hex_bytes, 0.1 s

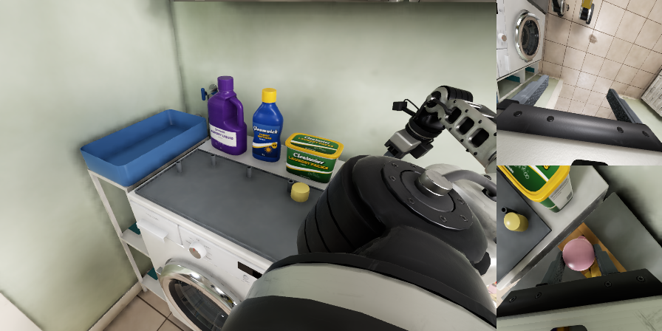R 383 373 554, -18 94 30, 86 0 50, 53. L -366 62 -60, 0 100 0, -45 0 -89, 110. Base. Head -63 34. Camera 512, 0 57 83, 100 0 0

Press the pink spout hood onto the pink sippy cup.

800800800800800800A25800800800800800800000800800800800800
